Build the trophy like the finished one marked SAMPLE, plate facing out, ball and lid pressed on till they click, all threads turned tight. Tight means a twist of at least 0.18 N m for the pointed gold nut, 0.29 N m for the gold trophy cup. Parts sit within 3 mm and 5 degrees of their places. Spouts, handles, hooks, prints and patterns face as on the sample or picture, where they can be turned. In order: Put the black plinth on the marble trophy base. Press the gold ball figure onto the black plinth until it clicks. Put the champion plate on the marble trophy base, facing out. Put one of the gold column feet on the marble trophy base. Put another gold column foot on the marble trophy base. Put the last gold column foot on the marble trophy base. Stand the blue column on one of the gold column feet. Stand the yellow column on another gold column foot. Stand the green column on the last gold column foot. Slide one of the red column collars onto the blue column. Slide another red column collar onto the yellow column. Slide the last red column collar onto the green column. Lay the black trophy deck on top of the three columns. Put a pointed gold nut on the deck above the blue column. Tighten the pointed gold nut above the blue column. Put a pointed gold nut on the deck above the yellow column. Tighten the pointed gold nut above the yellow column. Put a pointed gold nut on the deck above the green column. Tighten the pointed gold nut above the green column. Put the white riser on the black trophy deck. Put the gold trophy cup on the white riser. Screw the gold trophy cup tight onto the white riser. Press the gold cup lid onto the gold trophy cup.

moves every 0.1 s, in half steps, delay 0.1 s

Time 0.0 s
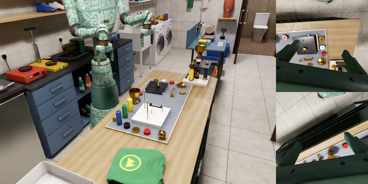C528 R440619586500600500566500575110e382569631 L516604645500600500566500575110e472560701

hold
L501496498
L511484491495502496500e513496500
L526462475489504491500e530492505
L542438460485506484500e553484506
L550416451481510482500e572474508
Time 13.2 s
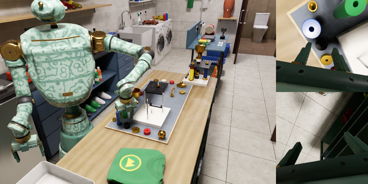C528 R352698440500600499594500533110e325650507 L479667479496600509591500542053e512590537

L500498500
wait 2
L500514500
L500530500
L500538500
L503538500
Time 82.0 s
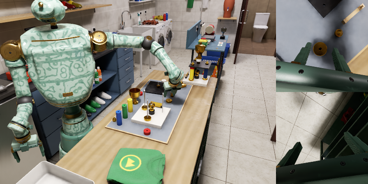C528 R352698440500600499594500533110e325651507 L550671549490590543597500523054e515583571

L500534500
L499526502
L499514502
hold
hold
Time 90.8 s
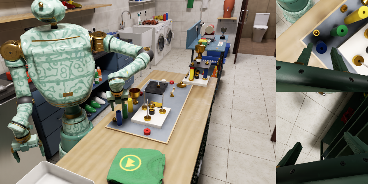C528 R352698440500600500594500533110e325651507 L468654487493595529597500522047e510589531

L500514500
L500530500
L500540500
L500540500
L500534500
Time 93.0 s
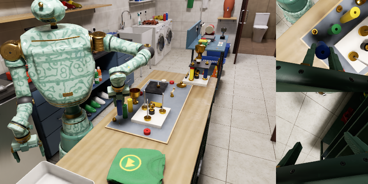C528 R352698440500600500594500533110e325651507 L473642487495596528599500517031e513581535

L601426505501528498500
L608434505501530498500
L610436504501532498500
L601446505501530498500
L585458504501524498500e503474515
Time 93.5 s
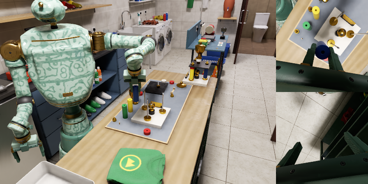C528 R352698440500600500594500533110e325651507 L500623488502596529600500491031e515573543

L556486503500516500500e502484513
L527510502498508499500
L512514502
hold
hold
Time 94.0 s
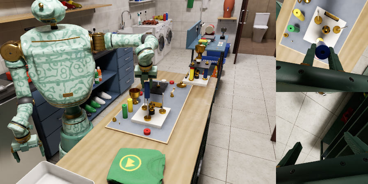C528 R352698440500600499594500533110e325651507 L510621489506596529598500481031e516571545

hold
L500502500
L502506501
L500508503
L499510502
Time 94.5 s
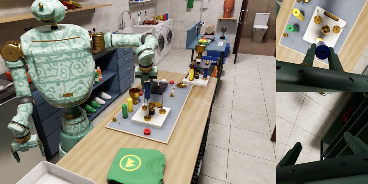C528 R352698440500600500594500533110e325651507 L510622489506596529598500481031e516572545

L500508500
L500508500
L500510500
L500512500
L500510500
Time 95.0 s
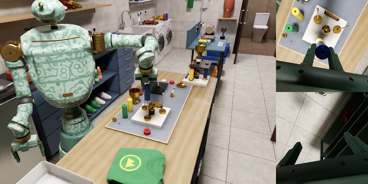C528 R352698440500600500594500533110e325651507 L510625489505596529598500481031e516573545

L500510500
L500510500
hold
L500500500
hold
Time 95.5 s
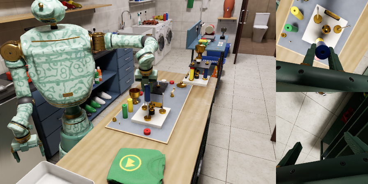C528 R352698440500600499594500533110e325651507 L510626489506596529598500481031e516574545

hold
hold
hold
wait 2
L502502501
L502504501
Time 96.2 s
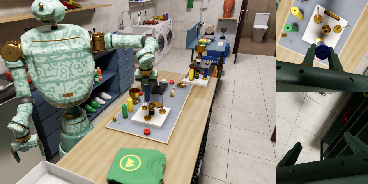C528 R352698440500600499594500533110e325651507 L510626489506596529598500481031e516574545

L502506501
L500506503
hold
L499506502
hold
L500506500
hold
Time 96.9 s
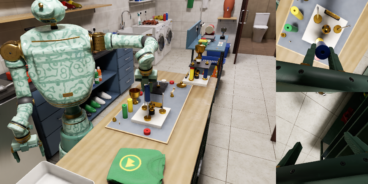C528 R352698440500600499594500533110e325651507 L510626489506596528598499481031e516574545

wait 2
L502506501
L503506500
hold
L503506503
L502506504
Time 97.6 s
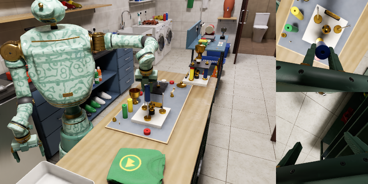C528 R352698440500600499594500533110e325651507 L510626489505596529598500481031e516574545

hold
L499506504
L497506503
L497506500
hold
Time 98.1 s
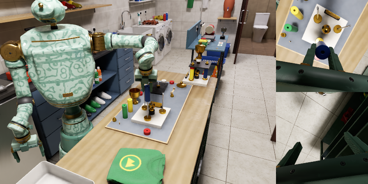C528 R352698440500600500594500533110e325651507 L510626489506596528598499481031e516574546

L500506500
hold
hold
hold
L502506501
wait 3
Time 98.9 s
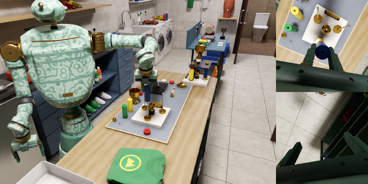C528 R352698440500600499594500533110e325651507 L510626489506596529598500481031e516574545

L503506500
L504506501
L503506503
L502506504
L500506506
L499506504
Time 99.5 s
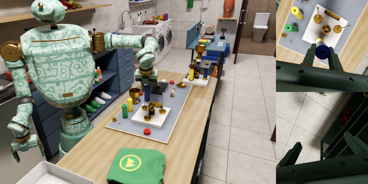C528 R352698440500600499594500533110e325651507 L510626489505596528598500481031e516574545

L497506503
L497506500
hold
L498506499
L500506497
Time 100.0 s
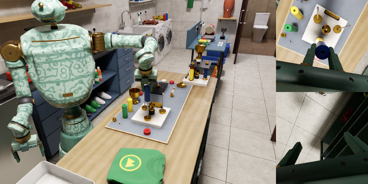C528 R352698440500600499594500533110e325651507 L510626489506596529598499481031e516574545

L500506500
L500506503
hold
hold
hold
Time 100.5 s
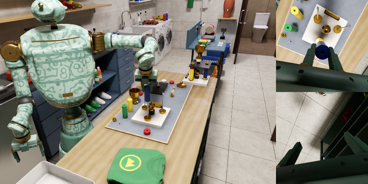C528 R352698440500600499594500533110e325651507 L510626489506596528598500481031e516574545

L502504501
L502500501
L500496503
hold
L499500502
L499504502
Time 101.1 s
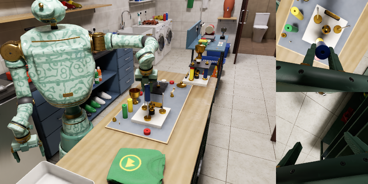C528 R352698440500600499594500533110e325651507 L510626489506596528598500481031e516574546

L500506500
L500508500
L502510501
hold
hold
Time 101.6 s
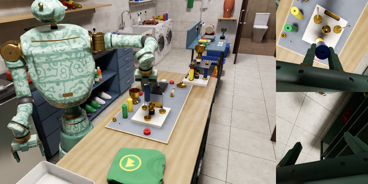C528 R352698440500600499594500533110e325651507 L510626489506596529598500481031e516574545

L502508501
L502502501
L499498502
hold
L497496500
L497500500
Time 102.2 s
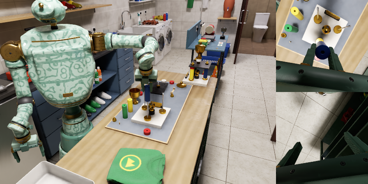C528 R352698440500600500594500533110e325651507 L510626489506596528598500481031e516574546

L500504500
L500506500
L500508500
hold
hold
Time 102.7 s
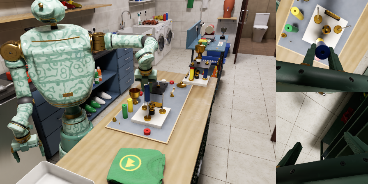C528 R352698440500600499594500533110e325651507 L510626489506596529598500481031e516574545

hold
L502502501
L502498501
L500496500
L498496499
L498500499
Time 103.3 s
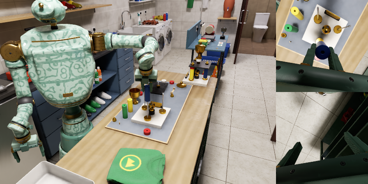C528 R352698440500600500594500533110e325651507 L510626489506596529598500481031e516573545

L500506500
L500508500
L500506500
hold
hold
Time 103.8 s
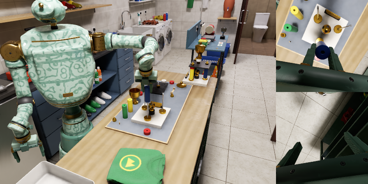C528 R352698440500600500594500533110e325651507 L510628489506596529598500481031e516574545

hold
L499520502
L499542502
L502560501
L500568500
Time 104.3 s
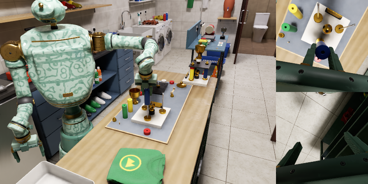C528 R352698440500600500594500533110e325651507 L510634489506596529598500481031e516576545

L499574502500502500500
L499572502
L502560501
L499546502
L499532502
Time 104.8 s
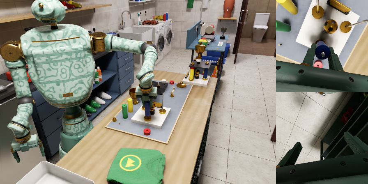C528 R352698440500600500594500533110e325651507 L510653489505596529598500481031e515585544

L499520502
L500508500
hold
hold
L500500500
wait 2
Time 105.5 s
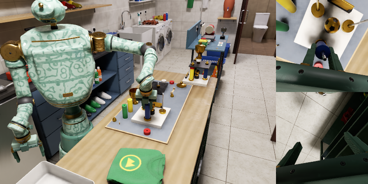C528 R352698440500600499594500533110e325651507 L510655489506596529598500481031e514586543

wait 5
L500500500500500500511
hold
hold
L499486502
L499468502
L499440502
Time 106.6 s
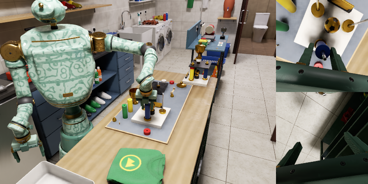C528 R352698440500600500594500533110e325651507 L510653489506596529598500480042e515585544

L499410502500498500505
L483404520500496500500
L463424547500492500500
L443470570503488500500
L433520582503484500500
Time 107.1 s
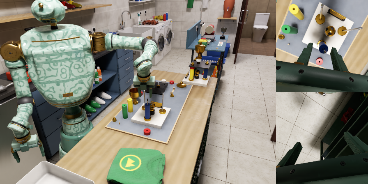C528 R352699440500600500594500533110e325651507 L506635493505596528599500483047e516577549

L430552585502484501500
L430560585502484501500
L434558581502484501500
L442552571502486501500
L459544549500492503500
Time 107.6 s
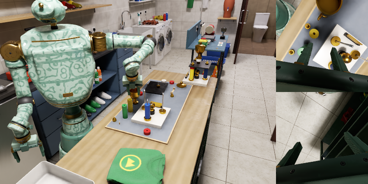C528 R352698440500600500594500533110e325651507 L487647516501596530600499499047e516579565

L478536526499496502500
L492524509
hold
hold
L500502500
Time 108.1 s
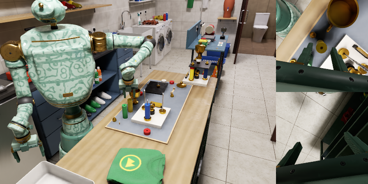C528 R352698440500600500594500533110e325651507 L483654521500596529600500501047e516580567

L500514500
L500528500
L500538500
L500540500
L500534500
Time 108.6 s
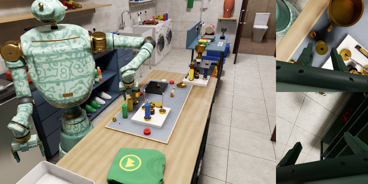C528 R352698440500600500594500533110e325651507 L483660521500596529600500501047e516583565

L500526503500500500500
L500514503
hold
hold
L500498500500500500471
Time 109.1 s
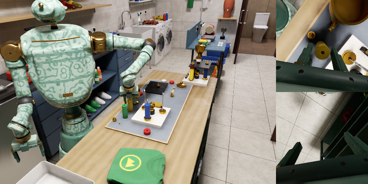C528 R352698440500600499594500533110e325651507 L483665521499596530600500501047e516584564

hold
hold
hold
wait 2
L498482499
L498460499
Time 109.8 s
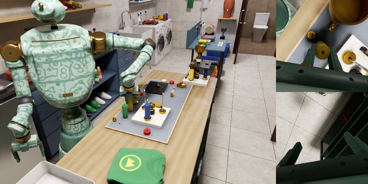C528 R352698440500600500594500533110e325651507 L483664521499595530600500501029e516584564

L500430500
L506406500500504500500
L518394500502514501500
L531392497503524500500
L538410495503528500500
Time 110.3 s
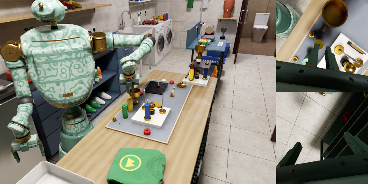C528 R352698440500600500594500533110e325651507 L486642521501596529600500495018e516578569

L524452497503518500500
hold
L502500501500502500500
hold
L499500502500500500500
